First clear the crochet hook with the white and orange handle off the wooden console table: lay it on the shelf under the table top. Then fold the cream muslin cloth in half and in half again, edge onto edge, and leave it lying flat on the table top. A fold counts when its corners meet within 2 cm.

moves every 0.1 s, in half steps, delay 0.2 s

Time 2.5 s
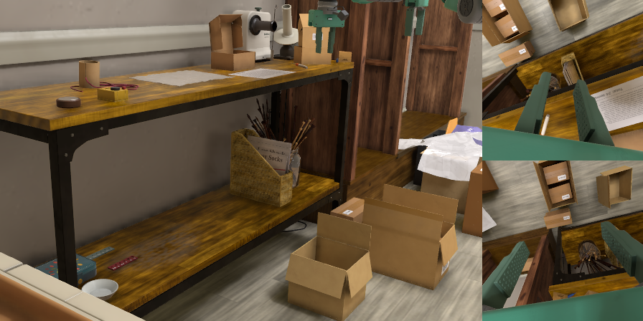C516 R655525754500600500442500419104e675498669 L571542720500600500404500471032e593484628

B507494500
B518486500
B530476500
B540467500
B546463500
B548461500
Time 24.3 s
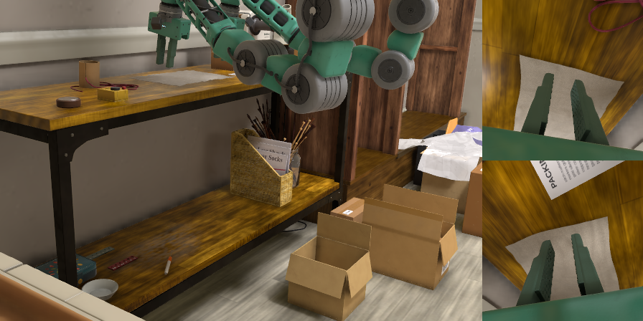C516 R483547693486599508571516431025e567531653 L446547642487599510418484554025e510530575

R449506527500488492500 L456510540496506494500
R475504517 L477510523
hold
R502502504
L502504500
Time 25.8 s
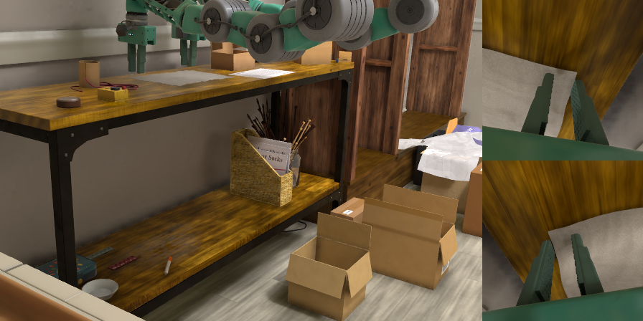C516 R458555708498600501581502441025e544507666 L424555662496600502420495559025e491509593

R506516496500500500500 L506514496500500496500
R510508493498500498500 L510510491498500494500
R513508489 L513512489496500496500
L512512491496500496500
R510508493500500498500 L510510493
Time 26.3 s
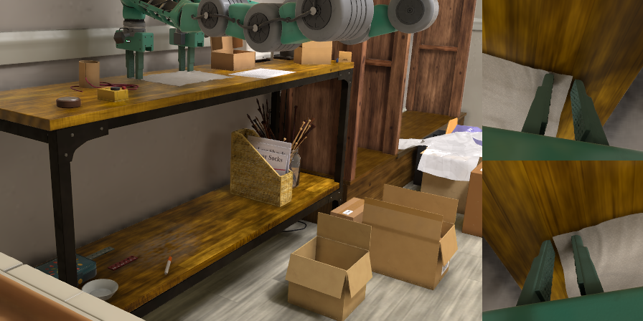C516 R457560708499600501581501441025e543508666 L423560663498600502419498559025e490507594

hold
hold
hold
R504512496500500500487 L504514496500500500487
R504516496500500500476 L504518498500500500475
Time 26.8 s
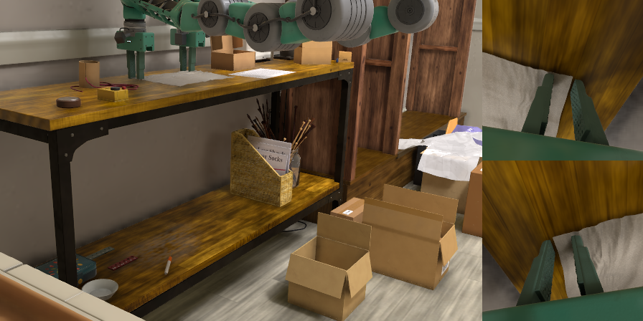C516 R458560707500600500581501441024e543509666 L424560662500600500419500559025e490506594

L506520496
R504518496498500498500
hold
R504516498 L504518498
hold
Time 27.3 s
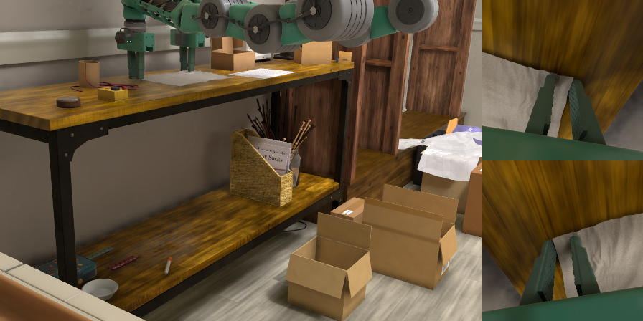C516 R458560707500600500581500441017e543509666 L424560662500600500419499559017e490507594

hold
hold
hold
hold
hold
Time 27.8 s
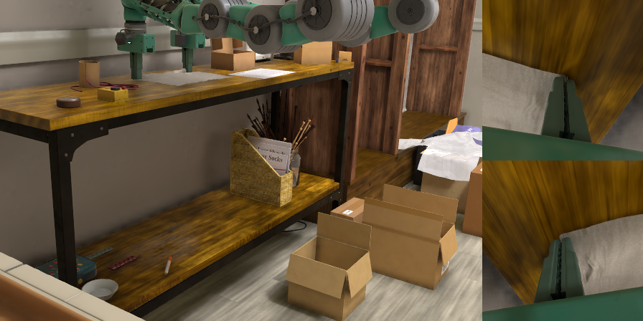C516 R458561707500600500581500441002e543509666 L425561662499600500419499559002e490508594

hold
R504506500 L502508498
R506490498502500502500 L504492496502502502500
R510468495506500506500 L508470494504502506500
R513446489509500512500 L513448489509500512500
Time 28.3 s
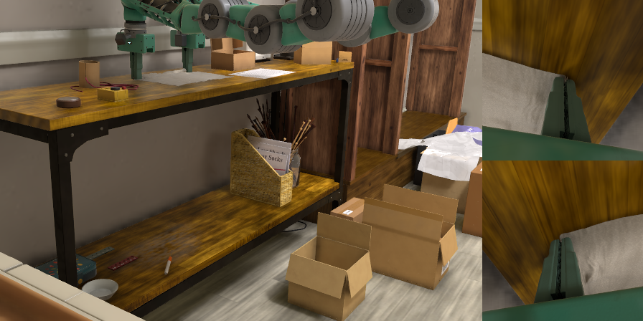C516 R458561707500600500581500441001e543509666 L425561662499600500419499559001e490508594

R517440485511500515500 L517436487511500515500
R519450485511500513500 L519448485509500514500
R517462487509500512500 L517462485507500510500
R510478493 L512480491504500506500
hold
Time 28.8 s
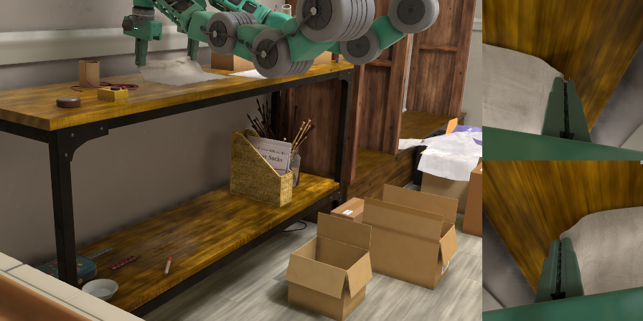C516 R462550704490599508580513441001e549518662 L428549659490599507420487559001e495517590

hold
hold
hold
R515488487506500506500 L515488487504500508500
R533476474511500513500 L533474474509500514500
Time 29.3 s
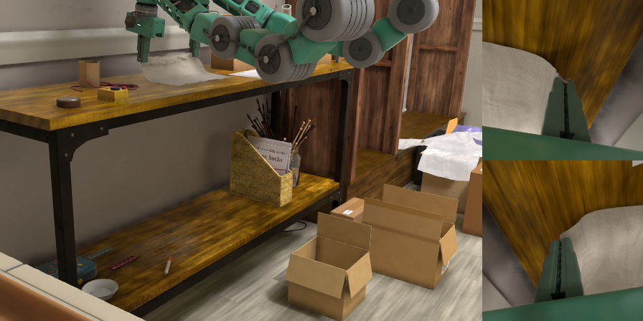C516 R463547704488599509580515441001e550520661 L429547658488599509421485559001e497519588

R554472457513500517500 L554470457513500517500
R567482448511500515500 L567480446511500515500
R571492444509500512500e570556456 L573494444509500512500e563560444
R571506444 L573506444504500506500
R569528448500502498500 L569530446498500498500
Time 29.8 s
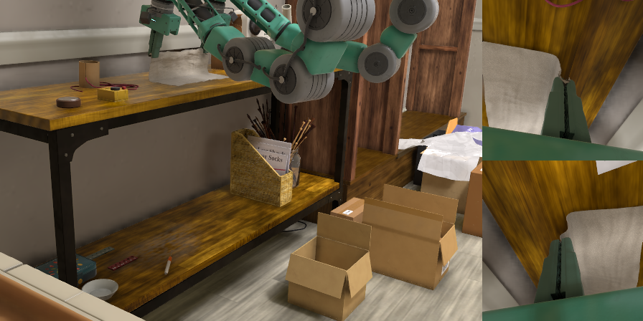C516 R473543696477596516577528443001e559531655 L439542650477596517423472557001e505531581

R563548450493502490500 L565548448493500490500
R548552461489500487500 L550554461489500487500
R533546474489500485500 L535546474489500485500
R515528489 L515530489491500490500
R506512498498500494500
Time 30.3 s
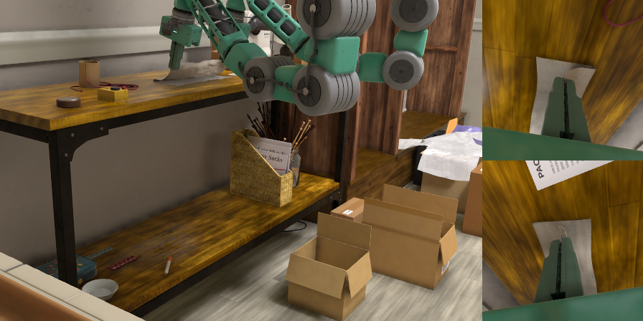C516 R488550684481597514578524442001e573540648 L454550638481597514422476558001e517540570

hold
R500502500
hold
R500506500498500498500 L500506500498500498500
R500516498496500494500 L502518498496498492500
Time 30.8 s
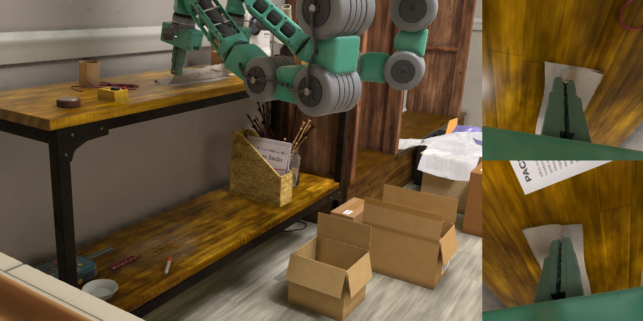C516 R489553683485598512579519442001e574540647 L455553638484598512421480559001e518540569

R500526498493500490500 L502528496493498490500
R500530498491498488500 L500530496491498488500
R500524498494498492514 L500522496494500492514
R500512500496500496500 L500512498
hold
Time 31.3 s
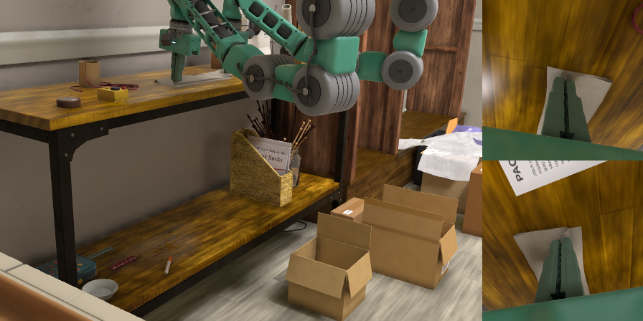C516 R489558683491599507580512441001e573539648 L456558637490599507420488558001e517539569

hold
hold
hold
R500494500498498498500 L500494500498500496500
R502482498496498494500 L502482500496500492500
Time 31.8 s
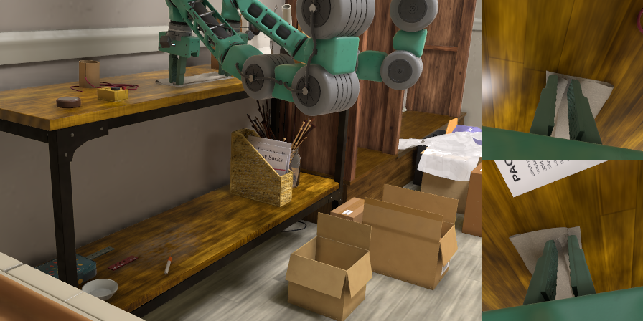C516 R489559683491599506580510441016e573538648 L456559637491599506420489559016e517539569

R500470500493500490500 L500470500493500490500
R496466502491500486500 L496466502491500488500
R492476504489500485500 L492476504489500485500
R488492509487500483500 L488492509487500483500
R488510509487500483500 L490510509487500483500
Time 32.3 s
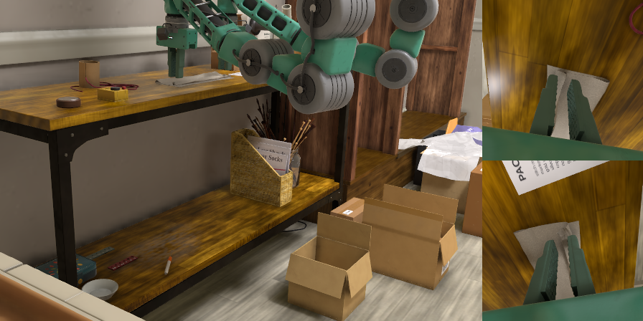C516 R489553683499600501581502441016e571530649 L456554637498600501419498559016e515531571

R492524506489500487500 L492524506489500485500
R498532502493500490500 L496532502493500490500
R502536498 L500534500
R502528498500500500503 L504528498500500500503
R502518498502500504500 L502518498502500504500
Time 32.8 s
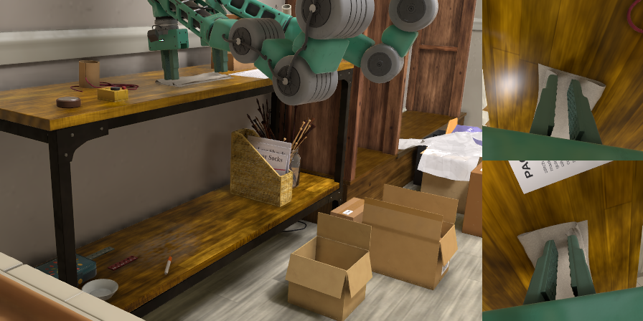C516 R487557685510599493580488442016e565520653 L454557639510599493420512559016e509520576

R504510500504500506512 L502508498504500508513
R506506496507500510500e521528487 L506508496507500510500e519530483
R510504493509500512522 L512508493507500510518e523528479
R512504493509500512500e529522484 L514508491507500510500e523528479
R512504493506500508520 L512510491504500508510e519524481
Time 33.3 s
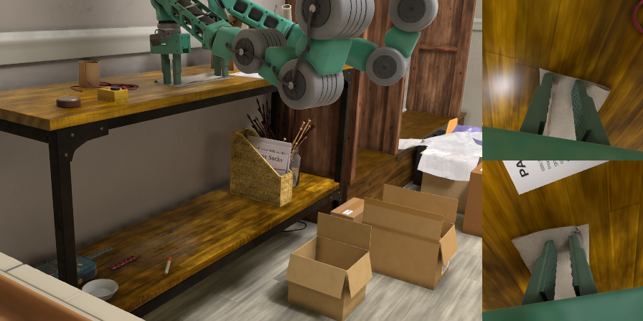C516 R487560684505600496581494441021e566525652 L454559638504600497419505559030e511525574

R510504493504500504500 L512508493504500504500e515516483
R510506493502500502500e508506496 L510508493502500502500e510512491
hold
hold
hold
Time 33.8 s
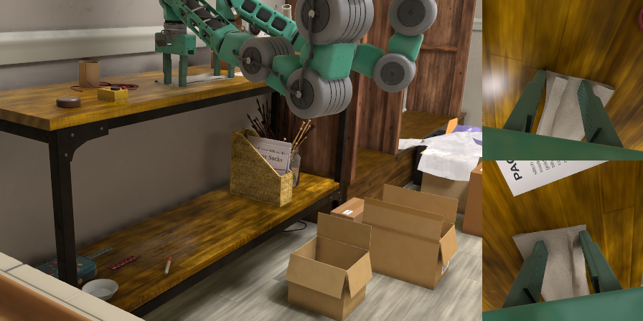C516 R489559683499600501581501441044e571528649 L455559637498600501419498559044e515530570

hold
R504496498504500508500 L504496496504500506500
R504484498509500514500 L504484498509500512500
R502472496513500519500 L504472498513500517500
R498464496513504519483 L498466492513500519496
R483468491511514517500 L480464469515496519500
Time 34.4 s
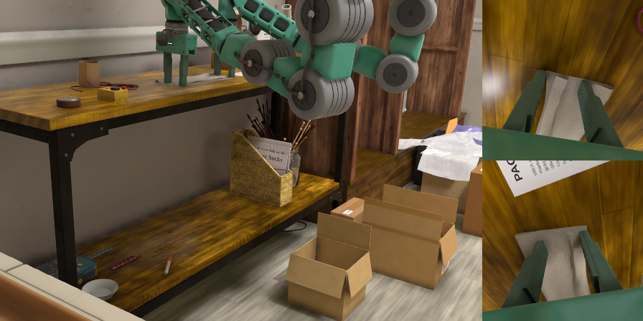C516 R489558683495600503581506441044e573531648 L456558637495600503419494559045e517532569

R475476481505526516500 L467466438517490517500
R468486472499536512500 L457470408517486515500
R466488468495540510500 L454474394515486513500
R464490468494542508500 L452476392513486513500
R464490470494540508500 L450476395513486513500
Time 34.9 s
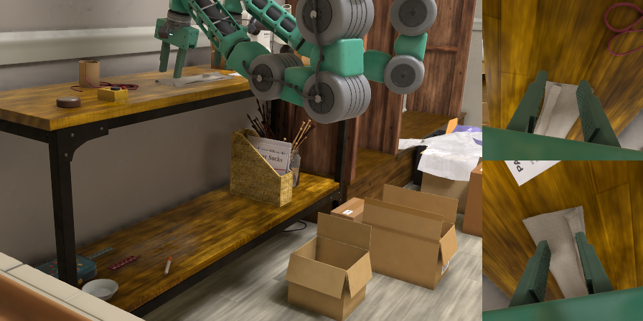C516 R485551680483598512570520431031e574535645 L451550627480597516419475553041e521539561

R464490470494540508500 L452476396515484511500
R464490468494540508500 L456478400513486511500
R464492466494542508500 L463482418510488507500
R466492466494542508500 L473486441506492506500
R466494466494542506500 L484492469504496504500
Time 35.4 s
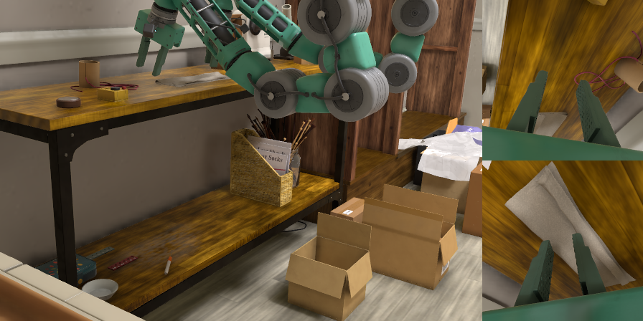C516 R477549672481597513541520411027e568536644 L440544602468592524417461539041e523546549

R466494462492542504500
R468498458492542502500
R467502454490540503500 L500502500
R467504452490540503500
R467502452490540501500
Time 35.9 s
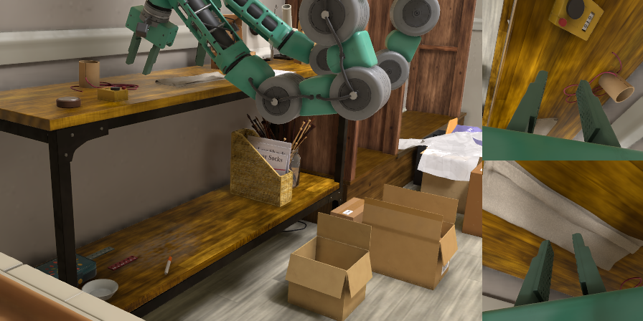C516 R469547663481597515507516402027e561535641 L436542594464590526417457534041e524547546

R467502454490542501500
R467502454490542501500
R467502452490542501500e471482486 Le482516509
R467502452490540501500e473480483 Le482516509
R467502454490540501500
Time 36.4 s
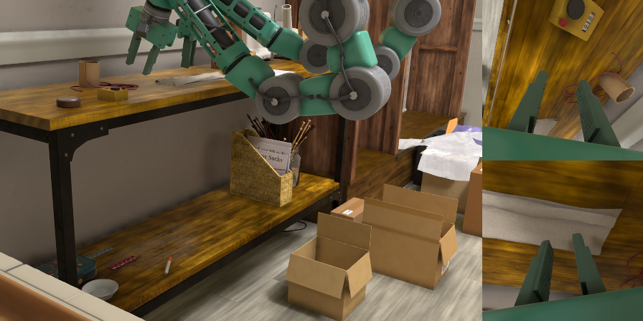C516 R461548652486598512473508404027e553532637 L436542594464590526417457534041e524547546

R470502456490538503500
R476500463492532502500
R482502473494524502500
R491500486496512500500
R496500494
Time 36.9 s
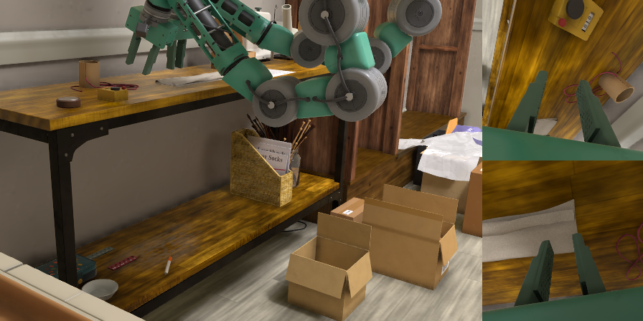C516 R454548641488599509444501417027e546528633 L436542594464590526417457534041e522549547

hold
hold
hold
R509500512502490500500
R517500523504480500500
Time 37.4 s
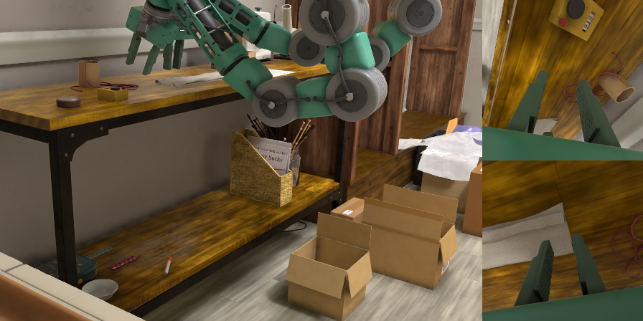C516 R453549639489599508440499420027e545527633 L436542594464590526417457534041e522549547

R528500535508468500500
R534500538508462498500e533508512
R536500542508458498500e537504514 Le494506502
R536500544508458498500e541502516 Le494510502
R536504544510456497500
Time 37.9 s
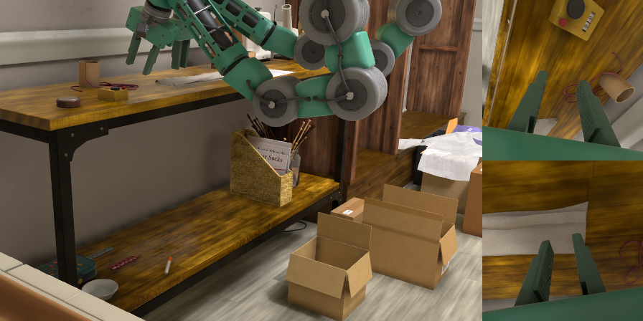C516 R458548646487599510458504409027e549529635 L436542594464590526417457535041e522549547

R536498542510458497500
R538500542510458497500
R536500542508458498500 L502500504498500500483
R536500544508456498500 L509504524496502496500
R536500544508458498500 L519508547492506492500
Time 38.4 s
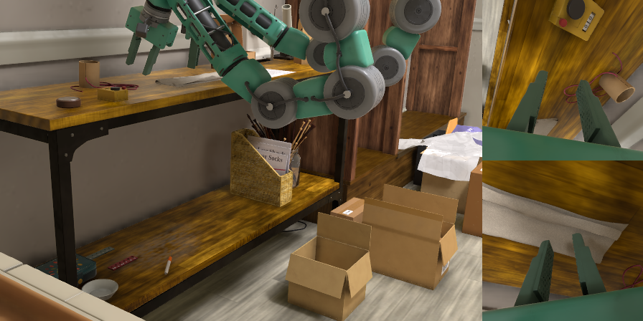C516 R467548656485598512492511401027e558531638 L436542593464590526417457535041e521550547

R536502542508458498500 L526512565489508491500
R536504542506458496500 L530514570487510489500
R538506540504458492500 L532516572487510489500
R540508538501458490500 L532516574487512489500
R538508538499458488500 L532514574489512489500
